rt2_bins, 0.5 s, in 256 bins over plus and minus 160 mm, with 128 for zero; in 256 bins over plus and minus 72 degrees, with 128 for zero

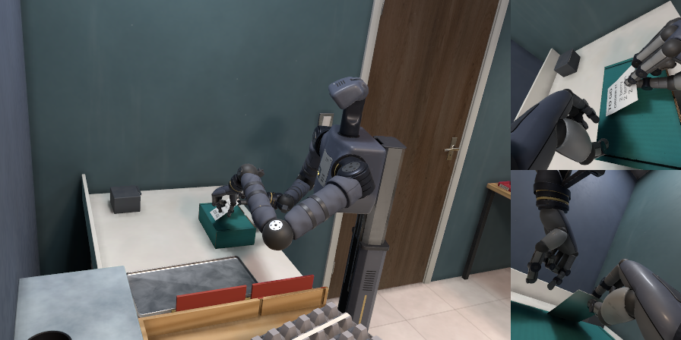R 440 -92 139, 89 17 -41, 43 -8 90, 0, tips 15 41 123, 17 50 125, 6 45 63, -10 43 56, -22 42 51. L 480 2 134, 0 0 -100, -73 69 0, 16, tips 15 -25 124, 15 -69 125, 7 -43 74, -10 -40 66, -22 -39 59. Base. Camera 567 1614 932, -11 -93 -36, -99 8 10

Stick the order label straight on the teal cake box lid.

0 117 124 102 128 128 128 255 129 128 128 128 128 128 128 128 128 128 128 128 128 128 128 142 80 118 129 128 124 210 128 128 128 128 128 128 128 128 128 128 128 128 128 128 128 128 128 128
